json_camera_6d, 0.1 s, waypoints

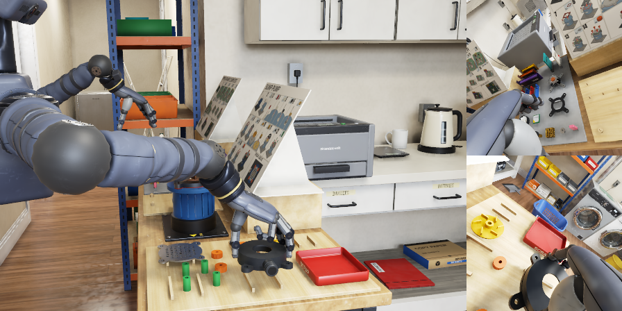R 48 189 932, 0 97 23, 98 -4 17, 87, tips 11 3 124, 22 104 125, 3 106 125, -14 103 122, -21 39 59. L -318 -99 1526, 1 98 20, -85 12 -52, 96, tips 15 12 123, 21 -106 124, 4 -106 125, -13 -107 122, -28 -104 102. Base. Camera 446, -1 -98 -20
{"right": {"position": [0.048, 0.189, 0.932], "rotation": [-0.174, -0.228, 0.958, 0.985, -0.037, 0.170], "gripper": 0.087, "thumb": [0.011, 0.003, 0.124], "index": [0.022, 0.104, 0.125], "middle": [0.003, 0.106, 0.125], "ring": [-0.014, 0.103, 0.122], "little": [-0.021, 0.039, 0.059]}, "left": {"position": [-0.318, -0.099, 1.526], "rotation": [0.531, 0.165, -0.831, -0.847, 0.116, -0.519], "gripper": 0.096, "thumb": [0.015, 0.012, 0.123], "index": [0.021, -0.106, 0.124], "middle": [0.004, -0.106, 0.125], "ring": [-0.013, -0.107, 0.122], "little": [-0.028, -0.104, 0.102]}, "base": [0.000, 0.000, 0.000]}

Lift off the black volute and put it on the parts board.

{"right": {"position": [0.049, 0.201, 0.935], "rotation": [-0.206, -0.189, 0.960, 0.979, -0.052, 0.200], "gripper": 0.072, "thumb": [0.010, 0.036, 0.121], "index": [0.022, 0.098, 0.126], "middle": [0.003, 0.091, 0.126], "ring": [-0.013, 0.094, 0.124], "little": [-0.021, 0.039, 0.059]}, "left": {"position": [-0.318, -0.098, 1.526], "rotation": [0.531, 0.164, -0.831, -0.847, 0.116, -0.519], "gripper": 0.096, "thumb": [0.015, 0.012, 0.123], "index": [0.021, -0.106, 0.124], "middle": [0.004, -0.106, 0.125], "ring": [-0.013, -0.107, 0.122], "little": [-0.028, -0.104, 0.102]}, "base": [0.000, 0.000, -0.001]}
